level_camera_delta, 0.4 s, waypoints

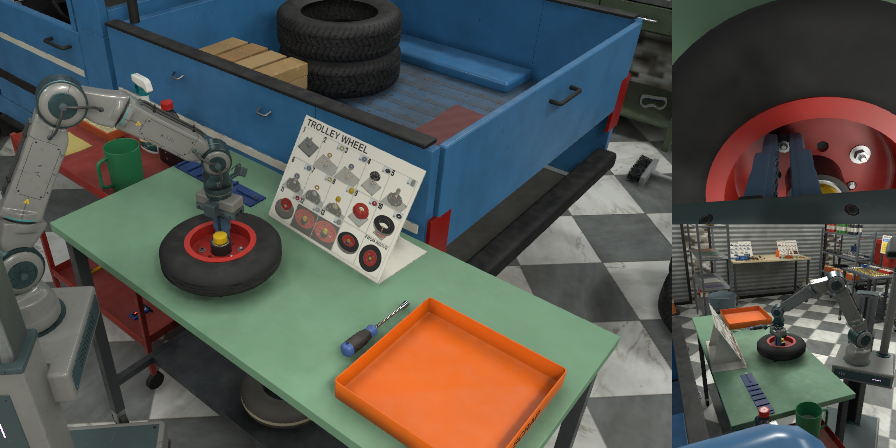R -274 986 1374, -1 100 0, 89 1 -46, 9. Base. Camera 1939, 1 57 82, 100 -1 0

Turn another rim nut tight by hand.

R501499500500508500515 B500500500
